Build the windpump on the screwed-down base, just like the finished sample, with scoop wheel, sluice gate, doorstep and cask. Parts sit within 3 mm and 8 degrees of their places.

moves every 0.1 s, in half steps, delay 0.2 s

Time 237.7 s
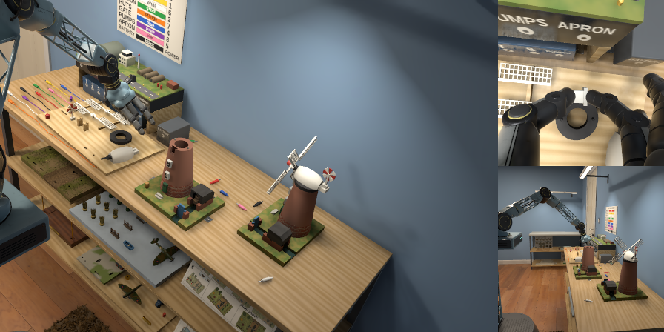C536 R419756654531591529582490444013t500480675i530595676m500516677r470594676e358622554

R453494468499442504500
R451500470499442504500
R453506470499442504500e604458464
R455512469499442504500e599470467
R453520470499442504500e598484472
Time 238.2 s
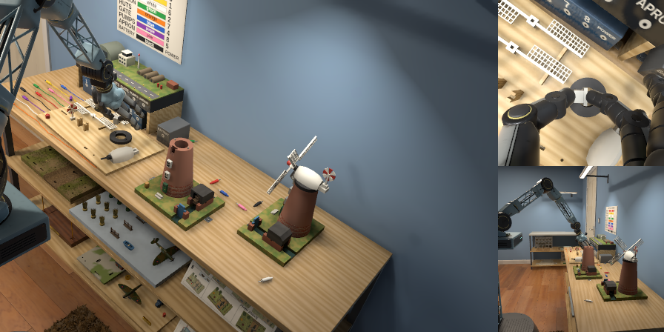C536 R406753646512591540599491491013t500480675i530595676m500516677r470594676e380605545

R457526473499442504500
R462530475498444505500
R469530479498452505500
R473532482499460504500
R481532488499470503500
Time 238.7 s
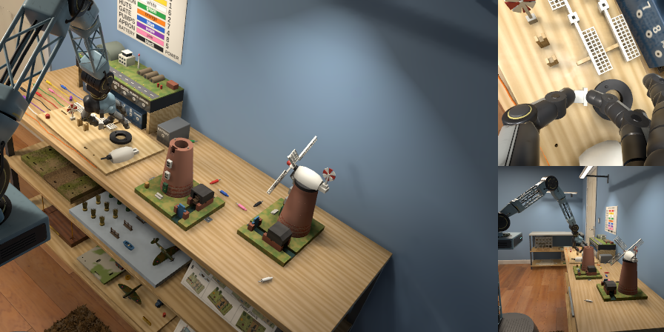C536 R394757638490591540591492541013t500480675i530595676m500516677r470594676e403605541

R488530491499480503500
R495524498499490503500
R499520498
R499514498
R500510500
